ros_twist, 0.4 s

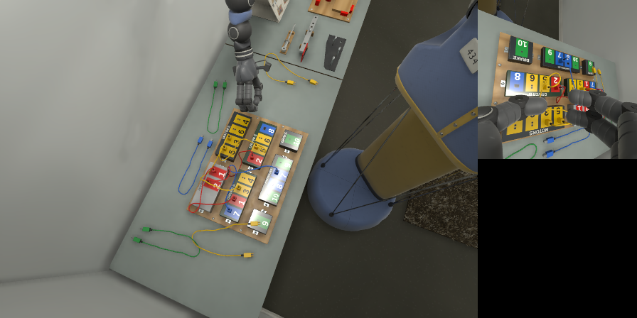R 563 -332 1087, 10 63 -77, 64 55 53, 27, tips 0 -26 158, 15 24 160, -15 24 160. Base. Camera 768 131 2005, -8 -31 -95, -92 39 -5

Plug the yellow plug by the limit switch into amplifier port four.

twist: {linear: {x: 0.048, y: 0.098, z: -0.001}, angular: {x: 0.00, y: -0.31, z: 1.05}}
gripper: {position: 0.027}
thumb: {thumb_x: 0.000, thumb_y: 0.000, thumb_z: 0.000}
index: {index_x: 0.000, index_y: 0.000, index_z: 0.000}
middle: {middle_x: 0.000, middle_y: 0.000, middle_z: 0.000}
cmd_vel: {linear: {x: 0.000, y: 0.000}, angular: {z: 0.000}}
